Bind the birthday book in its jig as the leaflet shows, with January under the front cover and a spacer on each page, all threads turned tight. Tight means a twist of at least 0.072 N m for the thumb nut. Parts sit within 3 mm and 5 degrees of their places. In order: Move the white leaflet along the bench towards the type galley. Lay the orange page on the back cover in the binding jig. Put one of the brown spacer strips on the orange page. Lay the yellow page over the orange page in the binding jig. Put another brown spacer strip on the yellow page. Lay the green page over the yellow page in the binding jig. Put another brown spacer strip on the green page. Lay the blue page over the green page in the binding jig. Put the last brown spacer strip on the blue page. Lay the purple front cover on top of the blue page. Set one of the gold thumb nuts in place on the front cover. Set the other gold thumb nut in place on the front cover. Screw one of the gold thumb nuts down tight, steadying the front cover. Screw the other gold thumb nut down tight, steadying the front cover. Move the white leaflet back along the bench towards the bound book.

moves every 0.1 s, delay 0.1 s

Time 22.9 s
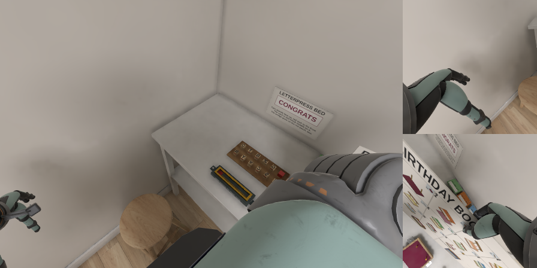C550 R640600282476592469555539574000t513539603i517550604m503550604e600583226 L391623286500600500564500423080t513510603i518411604m503410605e426622212 E460549

R477497522500494500500e504502507
R473497526500493500500e506499508
R471497528500493500500e508497509
R470496529500493500500t501516492m500495499e509498512
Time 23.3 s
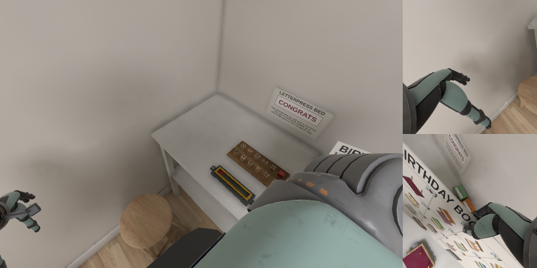C550 R630600292480592466548539579000t513539603i517550604m503550604e603583229 L391623286500600500564500423080t513510603i518411604m503410605e426622212 E460549

R469497529500492500500
R470497529501492500500
R470497529501492501500
R470497529500492501500e512497524
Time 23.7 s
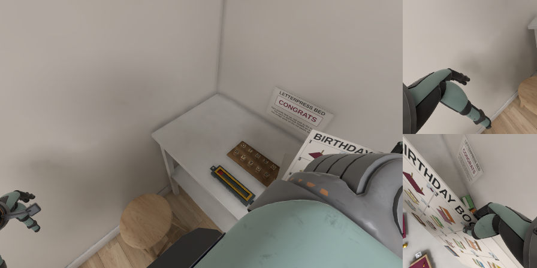C550 R620600303484592465540539583000t513539603i517550604m503550605e606581234 L391623286500600500564500423080t513510603i518411604m503410605e426621212 E460549

R470497529500492500500e512497527
R470497529501492500500e511497528
R470497529501492500500e510497530
R470496529500492500500e509497534
